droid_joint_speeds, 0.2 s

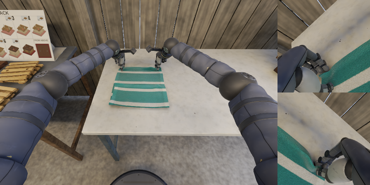R joints 79 19 -77 55 57 -60 37, 750 -126 26, -2 4 -100, 100 5 -1, 0, tips 16 37 126, 26 52 126, 6 53 127, -10 43 56, -22 41 51. L joints 79 13 -80 48 55 -56 38, 769 108 17, 3 0 -100, -100 5 -3, 28, tips 14 -22 125, 21 -63 126, 4 -66 125, -12 -68 122, -28 -69 109. Torso joints 556. Base. Head 0 49. Camera 127 0 485, 66 0 -75, 0 -100 0

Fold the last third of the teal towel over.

[0.00, 0.00, 0.00, 0.00, 0.00, 0.00, 0.00, 1.00, 0.000, 0.000, 0.000, 0.000, 0.000, 0.000, 0.000, 0.000, 0.000, 0.000, 0.000, 0.000, 0.000, 0.000, 0.000, 0.03, 0.04, -0.11, 0.08, 0.05, 0.01, 0.07, 0.82, 0.002, -0.011, 0.000, 0.000, 0.022, 0.001, 0.000, 0.015, 0.000, 0.000, 0.016, 0.000, 0.000, 0.016, 0.000, 0.000, 0.000, 0.000, 0.00, 0.00, 0.00]
